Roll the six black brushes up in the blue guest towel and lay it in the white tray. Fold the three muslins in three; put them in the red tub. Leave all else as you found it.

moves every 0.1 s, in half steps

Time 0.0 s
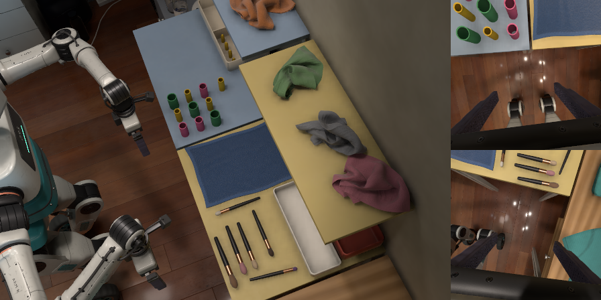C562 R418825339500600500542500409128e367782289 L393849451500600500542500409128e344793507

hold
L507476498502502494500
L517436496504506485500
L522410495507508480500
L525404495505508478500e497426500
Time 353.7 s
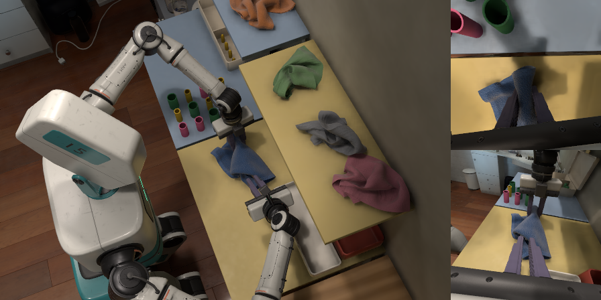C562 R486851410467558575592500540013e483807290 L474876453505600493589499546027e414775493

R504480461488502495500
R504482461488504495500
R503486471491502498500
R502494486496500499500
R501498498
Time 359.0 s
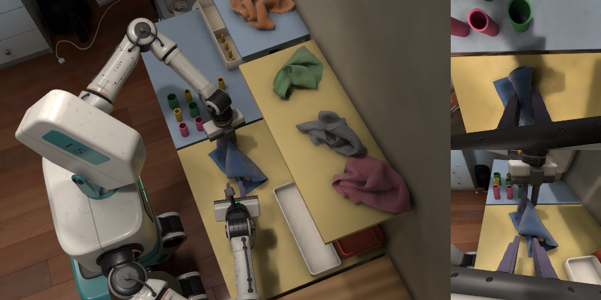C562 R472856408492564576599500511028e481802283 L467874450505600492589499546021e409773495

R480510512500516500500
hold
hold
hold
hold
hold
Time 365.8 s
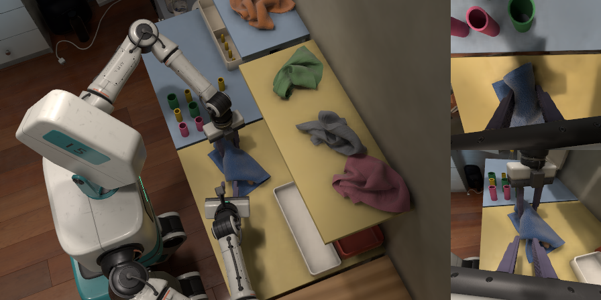C562 R468858410499564577600500501028e481805285 L466876450504600492589500546046e410775495

hold
hold
R504516498500492500506
R508532496499484502500
R510538498497480500500
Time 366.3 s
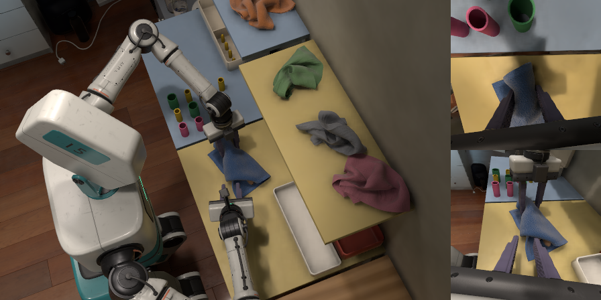C562 R469862409493565576600501509034e482804285 L466876450504600492589500546046e410775495

R507536501498478499500
R506536505498480499500
R508536509497482500500
R505534512497484500500
R501532514498486499500
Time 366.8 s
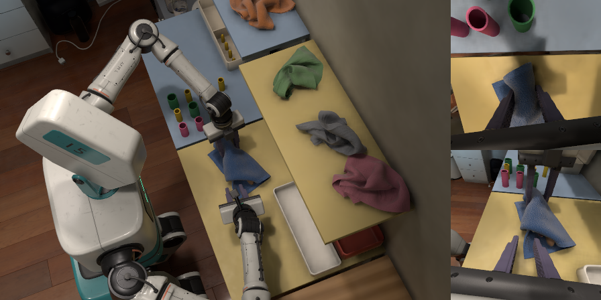C562 R470872412480566572597501526034e485802291 L466876450504600492589500546046e410775495

R499520510498492499500
hold
hold
hold
hold
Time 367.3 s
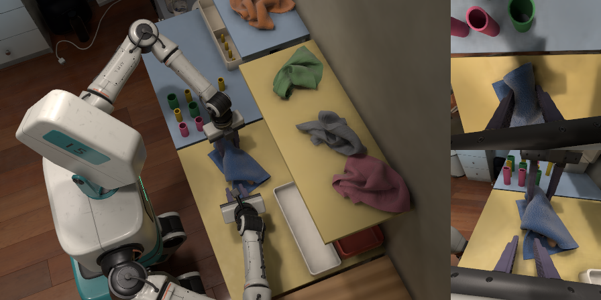C562 R470873413479567571596500528034e485804293 L466876450504600492589500546046e410775495

hold
R507506495501500496500
R515510492502500494500
R511510493
R504508498501500498500
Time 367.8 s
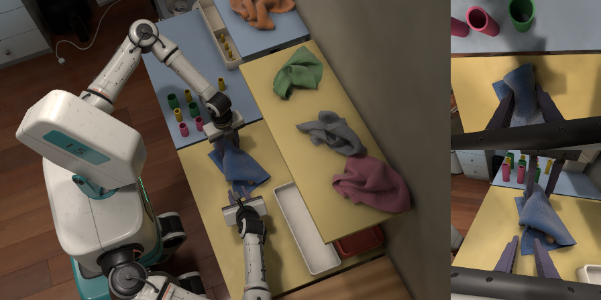C562 R472875411480566572596497528034e484804292 L466876450504600492589500546046e410775495

R502508501
R500508500
R500504500
hold
hold
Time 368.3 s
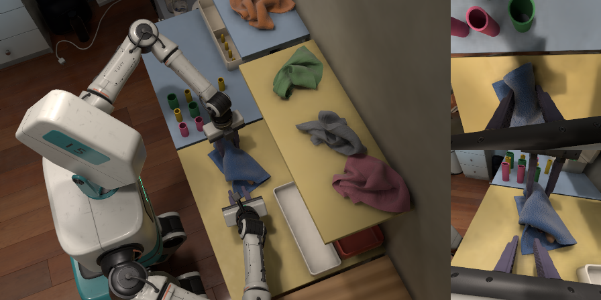C562 R472876412481566573596497528034e484805292 L466876450504600492589500546046e410775495

R502504501500500500496
R503504500499500502491
R504502501
R503504500499498502495
R504504501
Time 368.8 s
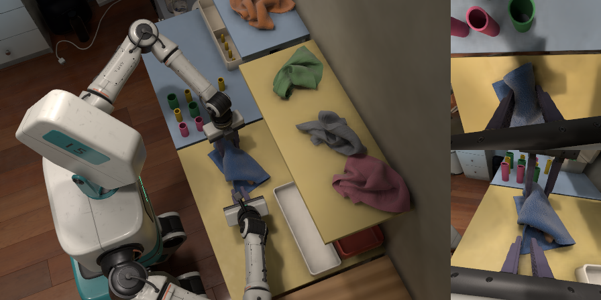C562 R473876412480566573596497529020e484805292 L466876450505600492589500546046e410775495

R504504501499500502496
R504502501
R504502501499500502496
R506504502
R504504501499500502497
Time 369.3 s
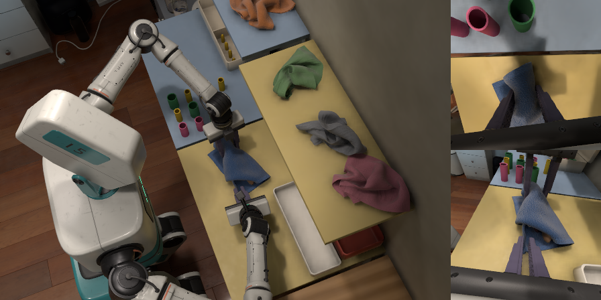C562 R474876412479566572596498529012e484806293 L466876450504600492589500546046e410775495

R504504501
R504504501497500500497
hold
R504504501499500502500
R506504500
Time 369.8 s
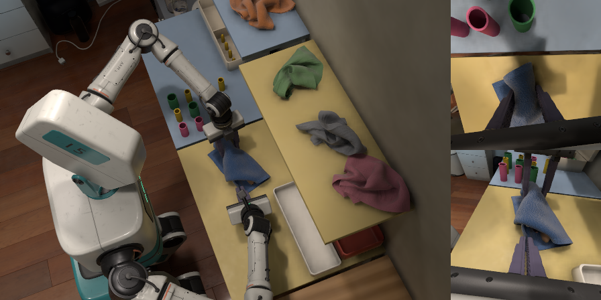C562 R475875413479566572596499529005e484806293 L466876450505600492589500546046e410775495

R506504500499502502500
R504504501497502500490
R503504500497500500500
Re503494503
hold
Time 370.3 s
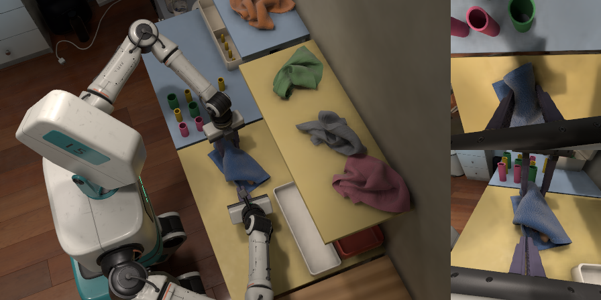C562 R476875413478567572596500529004e485806294 L466876450505600492589500546046e410775495

hold
hold
R495496496503498500500
R490486494504498501500
R488478495506496502500
R490476497509496502500
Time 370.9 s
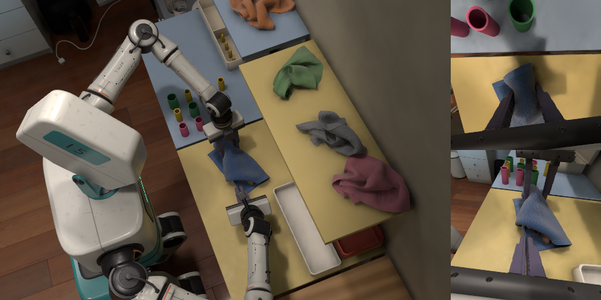C562 R474873412477564573595500530004e484806292 L466876450504600492589500546046e410775495

R493476496509496502500
R497474497507496504500
R500476500506496502500
R502476501506496502500
R502476501507496504500
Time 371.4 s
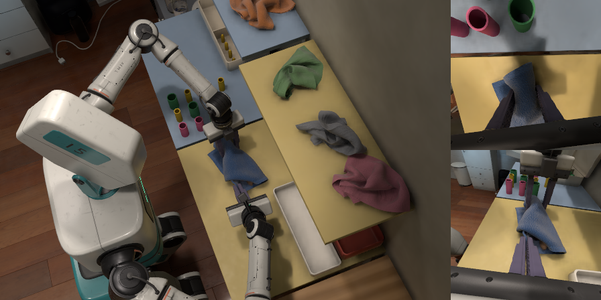C562 R473867411474559576594500533004e482807288 L466876450504600492589500546046e410775495

R506476502507496504500
R510480503507496501500
R515484504504494501500
R518488507504496501500
R521492510504498501500e504500511
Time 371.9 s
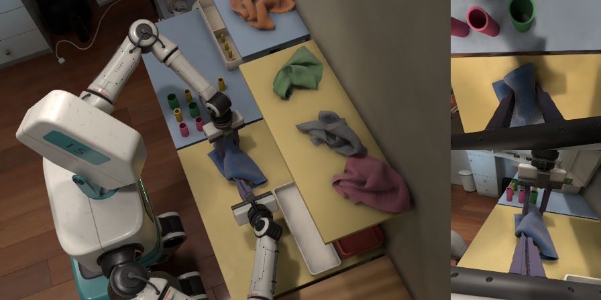C562 R476861412469554578593500537004e482809288 L466876450504600492589500546046e410775495

R521494510502498501500e505498512
R519496508502498501500
R512498505
L500500500
hold
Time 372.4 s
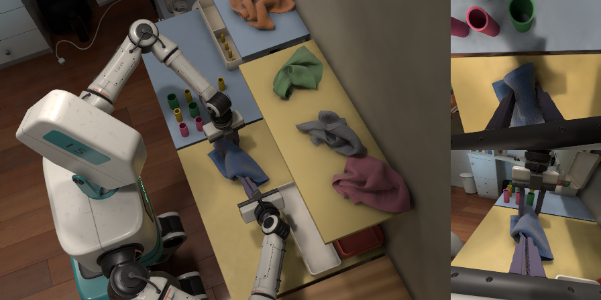C562 R480860414468553579593500538004e482810290 L466876450504600492589500546046e410775495

hold
R500500500500498500500
hold
hold
hold
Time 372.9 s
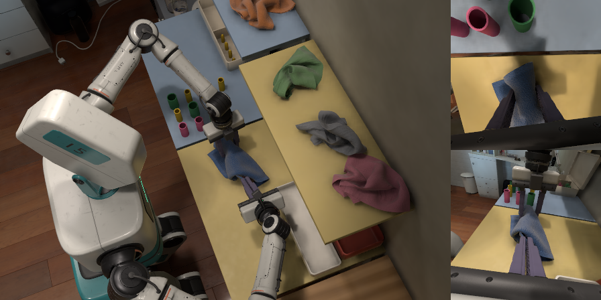C562 R480860414467553578592500539004e482810290 L466876450504600492589500546046e410775495

hold
hold
hold
R508504499
R518506500500498500500
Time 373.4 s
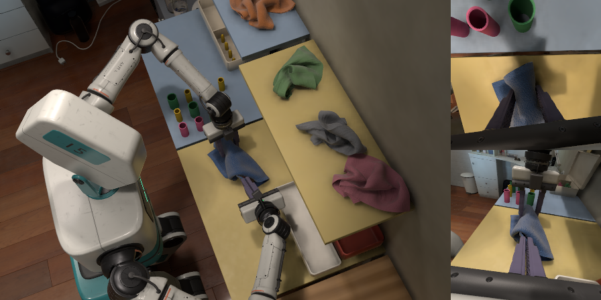C562 R481861414467553578592500539004e482810291 L466876450504600492589500546046e410775495

R521508503
R519512503500498500500
R517514504498498499500
R516516503497496497500
R514518502495496496500
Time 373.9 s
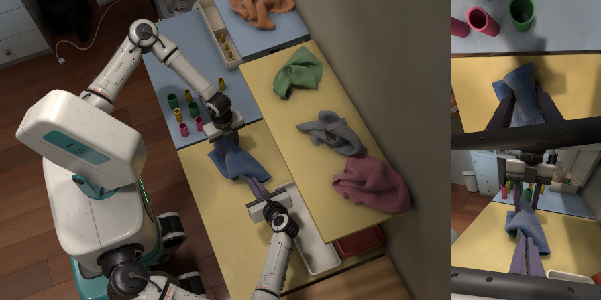C562 R486864415465554577591500541004e483813294 L466876450504600492589500546046e410775495

R513520503494498498500
R510522503494500498500
R509522502493500496500
R507514501
hold
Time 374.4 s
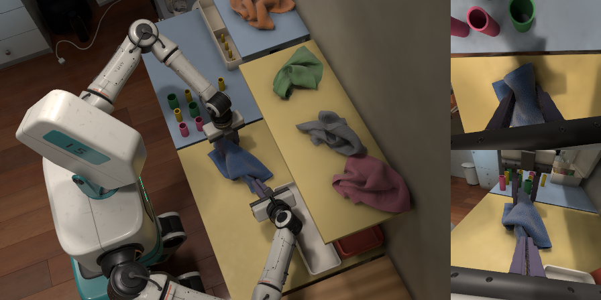C562 R488869416466559574591500542004e484813298 L466876450504600492589500546046e410775495

hold
hold
hold
R502500501500500500510
R503500503500500500518
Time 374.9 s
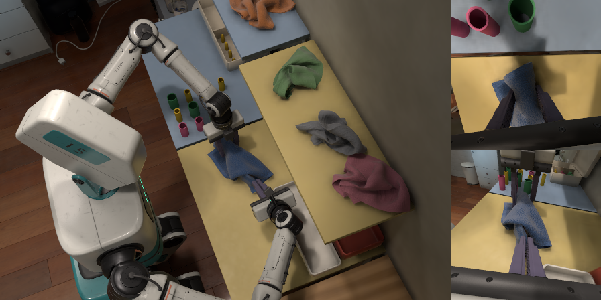C562 R489869416466559574591500541004e484813298 L466876450504600492589500546046e410775495

R503500503
R504500498500500500526
R506488484
R507478470498500499500e499476470
R502470470496508499500
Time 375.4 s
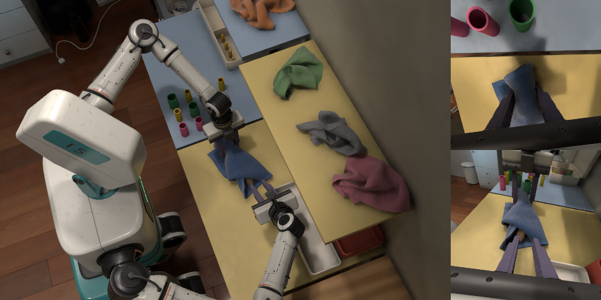C562 R490866412468559574592500540030e484811295 L466876450504600492589500546046e410775495

R493470478493516499500
R479476482494518498500
R466482481496518499500
R460488479497516500500
R460490479497514500500
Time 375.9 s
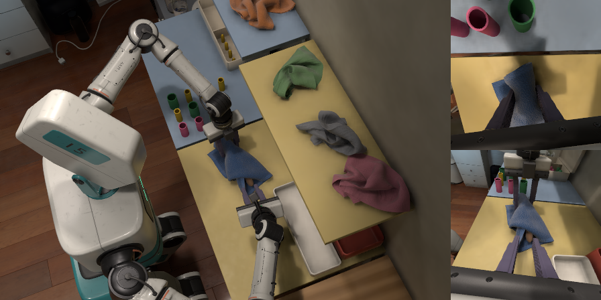C562 R484861407480563575597500526030e482801284 L466876450504600492589500546046e410775495

R459492481497512500500e494468476
R460494482498510499500
R475496489498506499500
hold
hold
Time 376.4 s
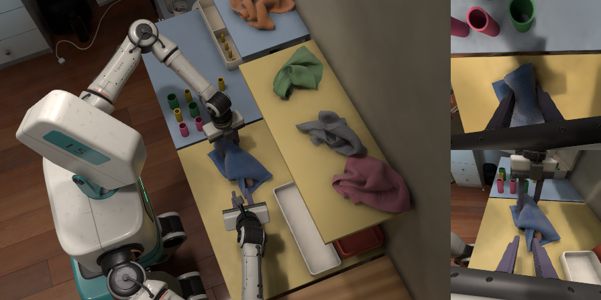C562 R476859403486564575598500518030e481796280 L466876450504600492589500546046e410775495

hold
R507492498497498500500 L500474500500500500514
R515484497494496500500 L500446500500502500500
R520478498496496499500 L498432499501510498500
R520478498496496499500 L494436498501520498500
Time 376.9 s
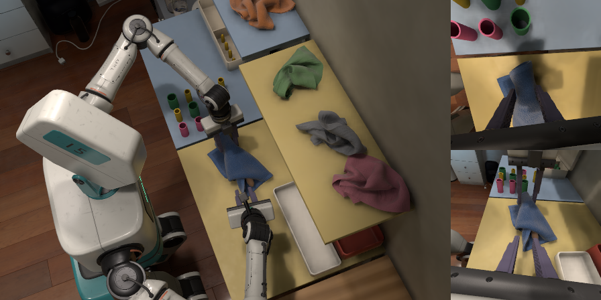C562 R479855403484566573598500521030e481794280 L466865449505600492591499541050e407771496

R520480496493496499500 L491452498501528498500
R521480497494494498500 L490472497503532500500e492484501
R521480497496494499500 L490490497504536501500e498488499
R518482497494496500500 L488498495506536500500e503494497
R511488499 L487500494504536498500e501500498
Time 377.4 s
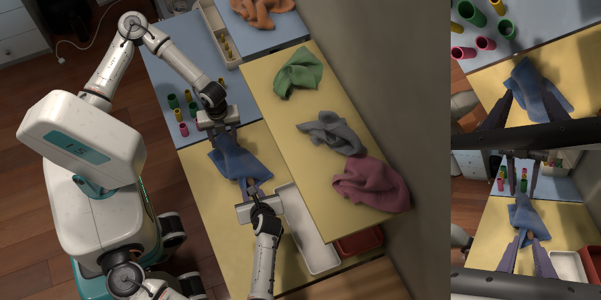C562 R484851402482570569597501525030e482792282 L463860449504600494599497514060e405767496

L485500493504536498500e500500500
L485500493506536500500e500498500
L482502493506536500474e501498498
L485500493504536498500e497496500
L485500493503536500500
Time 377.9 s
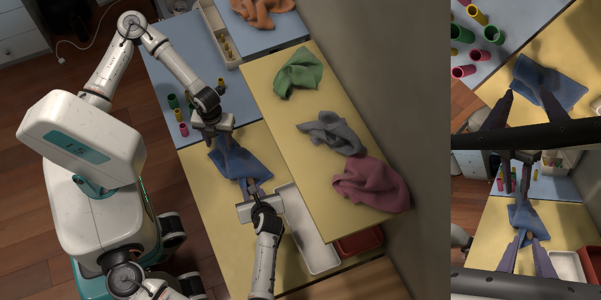C562 R485850402482570569597501525030e483791283 L459860446504600498597496476048e405767496

L487500494503536500500
L488502492503538500500
L488506492502538501500
L488508492502536501500
L490512494502536501500
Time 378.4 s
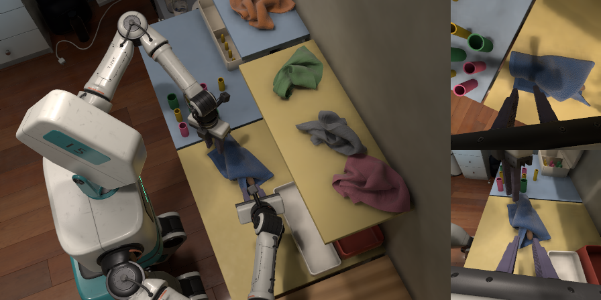C562 R485850402482570569597501525030e483791283 L455861444503600499583497444034e405768496

L490516494503536503500
L491518495503536503500
L491518495502536501500e508502496
L491520495500536503500
L494520495500534503500
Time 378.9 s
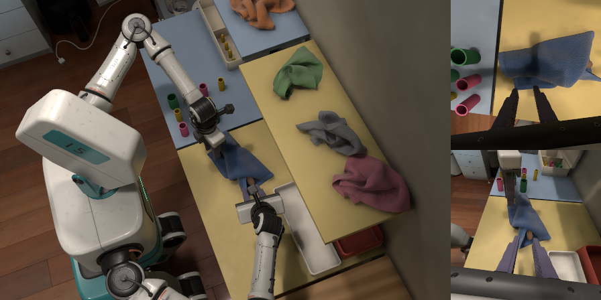C562 R485850402482570569597501525030e483791283 L453866443500600500559500419034e407769496

L497514497500522500500
L498504499
L498500499500500500500
hold
L500502500
L503516500
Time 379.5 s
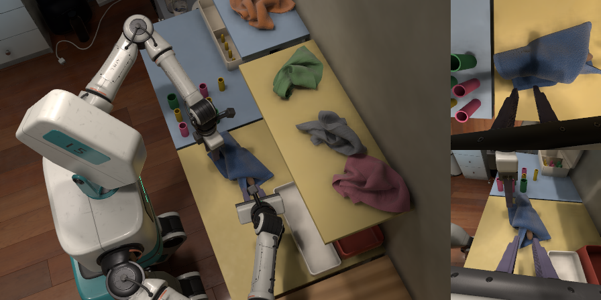C562 R485850402482570569597501525030e483791283 L453867443500600500553500415034e408770496

L508530499
L511538499
L510536498
L506524500
L503512500
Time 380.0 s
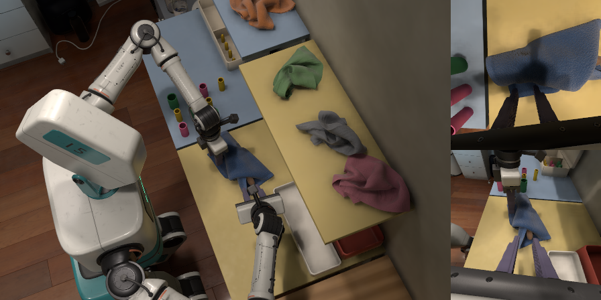C562 R485850402482570569597501525030e483791283 L455875442500600500553500415034e412775494

L500508500
L500508500
L500508500
L500508500
hold
